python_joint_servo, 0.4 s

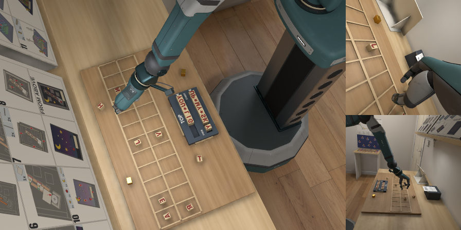R joints 0 62 92 -14 -25, 684 1 77, 9 -25 -96, 94 34 0, 20, tips 15 22 124, 15 71 125, 6 44 74. Torso joints 779. Base. Camera 753 526 1206, -17 -35 -92, -92 38 2
arm.servo_j([-0.002, 1.088, 1.612, -0.249, -0.437])
arm.gripper.move(0.020)
arm.move_thumb(0.015, 0.022, 0.124)
arm.move_index(0.015, 0.071, 0.125)
arm.move_middle(0.006, 0.044, 0.074)
torso.move(0.779)
base.move(0.000, 0.000, 0.000)

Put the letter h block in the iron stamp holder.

arm.servo_j([0.049, 1.242, 1.339, -0.218, -0.701])
arm.move_thumb(0.015, 0.023, 0.124)
arm.move_index(0.015, 0.070, 0.125)
